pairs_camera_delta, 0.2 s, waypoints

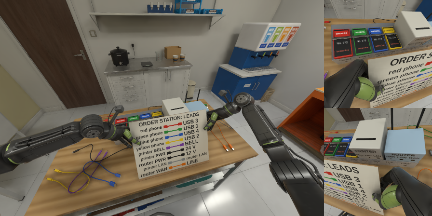R 232 106 591, -55 84 1, -21 -15 97, 0, tips 16 38 123, 21 49 125, 5 50 124, -12 47 121, -27 49 109. L -114 165 525, 71 66 26, 21 15 -97, 0, tips 15 -36 124, 21 -48 125, 4 -48 125, -12 -48 122, -28 -49 109. Base. Head 4 39. Camera 630, 0 -78 -63

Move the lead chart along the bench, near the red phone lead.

R: position x=+0 y=-23 z=-19 rotation rx=-0.1 ry=+0.0 rz=+0.0 thumb thumb_x=+3 thumb_y=+29 thumb_z=-14 index index_x=-2 index_y=-19 index_z=-10 middle middle_x=+0 middle_y=-7 middle_z=-3 ring ring_x=+0 ring_y=-1 ring_z=-1 little little_x=+0 little_y=+0 little_z=+0 | L: position x=+0 y=-24 z=-18 rotation rx=-0.2 ry=-0.1 rz=+0.0 thumb thumb_x=+4 thumb_y=-33 thumb_z=-16 index index_x=-2 index_y=+21 index_z=-11 middle middle_x=+1 middle_y=+7 middle_z=-3 ring ring_x=+0 ring_y=+6 ring_z=-2 little little_x=+0 little_y=+0 little_z=+0 | base forward=+0 left=-1 turn_left=+0.0
